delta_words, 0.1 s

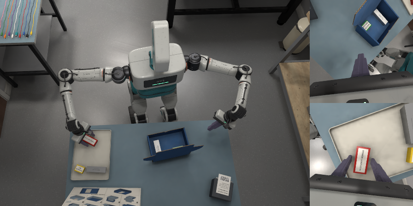R -398 1633 410, 16 98 -8, -45 0 -89, 70. L 381 1483 451, -41 91 -10, -82 -33 47, 0. Base. Camera 1654, 2 92 39, 100 -2 0

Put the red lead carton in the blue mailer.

R right 0 tipaway 0 close 40 B500500500
